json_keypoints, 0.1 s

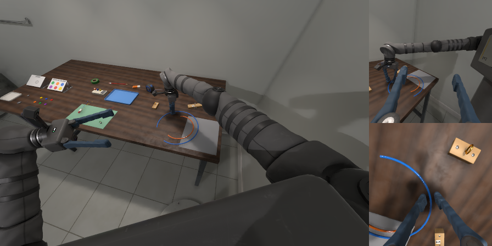R 697 -74 816, 0 0 -100, 100 8 0, 22. L 406 180 1083, 5 -100 -7, -100 -6 1, 124. Camera 94 -18 1421, 61 -15 -78, -23 -97 0
{"right": {"points": [696.9, -74.5, 935.8, 675.6, -75.7, 815.8, 717.6, -72.5, 815.7]}, "left": {"points": [399.6, 299.3, 1091.4, 334.3, 175.8, 1083.7, 478.1, 183.7, 1082.6]}}

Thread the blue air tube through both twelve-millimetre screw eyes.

{"right": {"points": [696.7, -74.5, 928.8, 675.6, -75.8, 808.8, 717.5, -72.6, 808.8]}, "left": {"points": [399.7, 299.4, 1091.3, 334.3, 175.8, 1083.7, 478.1, 183.8, 1082.5]}}
